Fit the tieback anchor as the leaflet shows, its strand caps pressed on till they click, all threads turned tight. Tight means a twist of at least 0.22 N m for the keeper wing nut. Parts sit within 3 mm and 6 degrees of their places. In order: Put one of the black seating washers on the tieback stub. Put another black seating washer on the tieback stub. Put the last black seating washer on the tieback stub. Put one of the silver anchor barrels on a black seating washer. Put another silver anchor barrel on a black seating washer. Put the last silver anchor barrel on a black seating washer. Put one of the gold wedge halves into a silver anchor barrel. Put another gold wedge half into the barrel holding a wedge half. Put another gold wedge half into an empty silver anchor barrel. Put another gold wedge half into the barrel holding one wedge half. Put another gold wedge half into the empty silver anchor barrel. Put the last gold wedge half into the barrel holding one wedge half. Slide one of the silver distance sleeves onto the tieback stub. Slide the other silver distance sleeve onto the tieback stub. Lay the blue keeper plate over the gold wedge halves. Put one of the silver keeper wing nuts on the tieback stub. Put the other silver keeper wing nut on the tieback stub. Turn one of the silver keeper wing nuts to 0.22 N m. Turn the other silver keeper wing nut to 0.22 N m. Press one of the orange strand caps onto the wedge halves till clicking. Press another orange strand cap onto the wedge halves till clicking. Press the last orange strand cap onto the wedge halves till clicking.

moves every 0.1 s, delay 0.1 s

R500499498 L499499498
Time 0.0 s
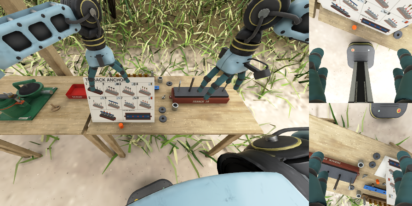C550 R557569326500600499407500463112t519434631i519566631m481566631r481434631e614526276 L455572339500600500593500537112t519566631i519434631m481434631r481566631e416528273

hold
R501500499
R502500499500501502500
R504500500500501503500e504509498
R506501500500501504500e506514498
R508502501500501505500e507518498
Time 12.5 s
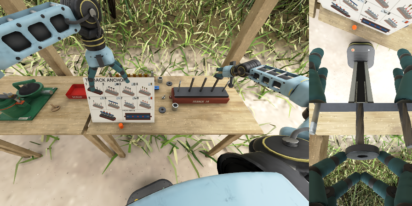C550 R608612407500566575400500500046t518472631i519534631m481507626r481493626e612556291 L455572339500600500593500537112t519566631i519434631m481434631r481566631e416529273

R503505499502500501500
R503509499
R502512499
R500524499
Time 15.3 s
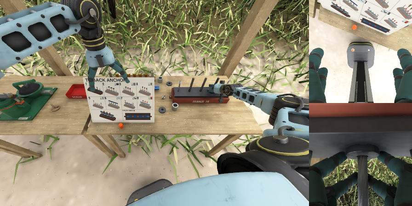C550 R609645407499565576400499500046t518472631i519534631m481507626r481493626e604571299 L455572339500600500593500537112t519566631i519434631m481434631r481566631e416529273

Rt500501500i500501500m500501500r500501500
Rt500498500i500502500m500502500r500498500
Rt500496500i500504500m500504500r500496500
Rt500489500i500509500m500518503r500482503
R499495498t500486500i500514499m500528504r500472504
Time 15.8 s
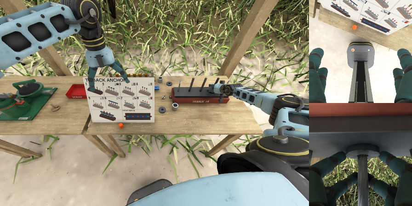C550 R609645407499565576400499500053t518468631i519538631m481510626r481490626e604571299 L455572339500600500593500537112t519566631i519434631m481434631r481566631e416529273

R499478498t500492500i500508500m500526504r500474504
R499458498i500500499m500518502r500482502
R499438497i500494500m500510501r500490501
R498428497499499499500
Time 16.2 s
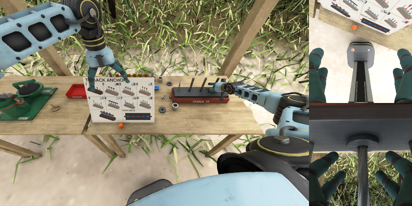C550 R609637407499565576400499500072t518458631i519546631m481537631r481463631e608565296 L455572339500600500593500537112t519566631i519434631m481434631r481566631e416529273

R495426495492494499500m500503500r500497500
R488431492483486498500
R471450483474477497500
R454469474469471495500
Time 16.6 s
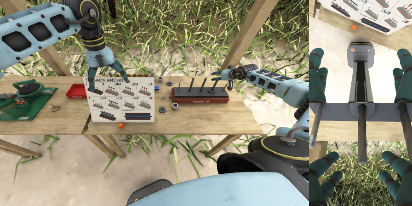C550 R607614406495573568400501492067t518458631i519542631m481541631r481459631e610557294 L455572339500600500593500537112t519566631i519434631m481434631r481566631e416529273

R443484467466469492500
R440489464466469489500
R440491464468470486500
R442492465471471484500e468502536
